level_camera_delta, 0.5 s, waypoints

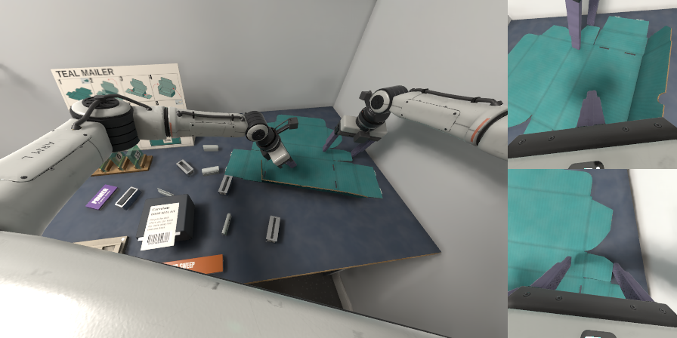R 339 481 471, -2 97 25, 98 7 -18, 102. L 144 489 408, 55 82 19, 31 2 -95, 0. Base. Head 12 52. Camera 508, 0 79 62, 100 0 0

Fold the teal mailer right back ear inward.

R472459506500499502499 L495524495497500504500 B500500500 E499500
